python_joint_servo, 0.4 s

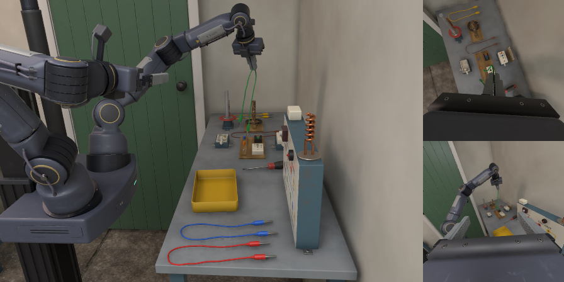R joints -7 -17 -28 109 56 87 86, 329 -203 486, 32 94 -13, 93 -34 -12, 110. L joints 27 43 67 49 89 -103 69, 594 423 391, 20 45 -87, 91 -41 0, 2. Torso joints 542. Base. Camera 573 -1003 625, -11 93 -36, 99 9 -5
right.servo_j([-0.117, -0.295, -0.486, 1.909, 0.979, 1.516, 1.507])
right.gripper.move(0.110)
left.servo_j([0.473, 0.744, 1.164, 0.858, 1.559, -1.798, 1.206])
left.gripper.move(0.002)
torso.move(0.542)
base.move(0.000, 0.000, 0.000)

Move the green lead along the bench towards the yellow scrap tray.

right.servo_j([-0.117, -0.296, -0.486, 1.909, 0.979, 1.517, 1.507])
left.servo_j([0.276, 0.868, 1.089, 0.726, 1.488, -1.803, 1.251])
left.gripper.move(0.000)
